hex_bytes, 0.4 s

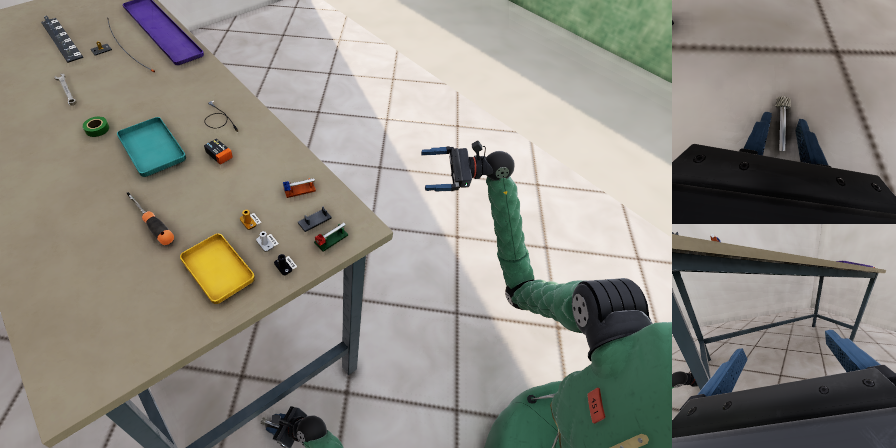R 268 1005 1021, -100 7 0, -2 -25 97, 110. L -206 1621 480, -63 71 32, 45 0 89, 36. Camera 1646, 0 78 63, 100 0 0

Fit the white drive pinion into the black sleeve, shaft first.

8017FE8028018008000007F27F885D8018047EDC72
